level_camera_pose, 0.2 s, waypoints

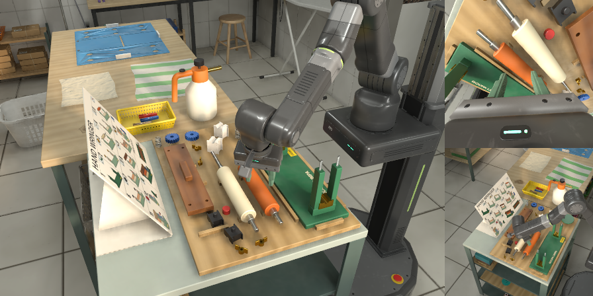R 85 628 761, 9 96 27, -95 0 31, 50. Base. Camera 741, -1 57 82, 100 2 0
R521657440509596527405500531050 B500500500

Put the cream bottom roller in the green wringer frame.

R517657442504598521401500516053
